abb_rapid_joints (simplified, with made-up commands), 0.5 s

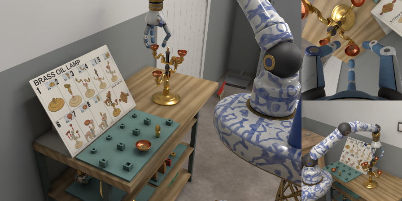R joints 31 45 36 70 -27 72 -15, 620 -112 264, 3 -2 -100, 94 34 2, 59, tips 0 -38 146, 32 19 146, -33 18 146. Torso joints 541. Base. Camera -131 945 712, 51 -70 -49, -80 -59 1
MoveAbsJ [30.6,44.9,35.7,69.6,-27.1,71.7,-15.3], v10, fine, tool0;
g_MoveTo 59.0;
Set_thumb [0.0,-38.4,146.5];
Set_index [31.7,18.5,146.2];
Set_middle [-32.6,18.3,146.4];
Set_torso [540.8];
Set_base [0.0,0.0,0.0];

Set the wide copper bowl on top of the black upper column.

MoveAbsJ [30.5,30.3,36.9,96.3,-27.7,44.4,-2.9], v300, fine, tool0;
g_MoveTo 68.3;
Set_thumb [0.0,-42.0,146.4];
Set_index [36.3,20.9,146.1];
Set_middle [-36.6,20.7,146.2];
Set_base [0.1,0.0,0.0];
